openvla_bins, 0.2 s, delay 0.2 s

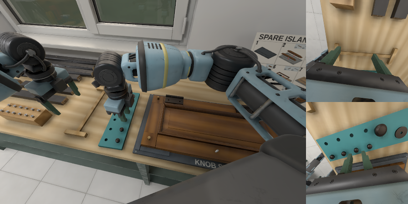R -111 52 457, 1 66 75, 22 -73 65, 28. L -339 -1 455, 0 66 75, 31 -72 62, 95. Base. Head -17 49. Camera 436, 0 -66 -75

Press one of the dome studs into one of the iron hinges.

128 128 128 129 128 127 64 128 128 128 128 128 128 219 128 128 128 128 128
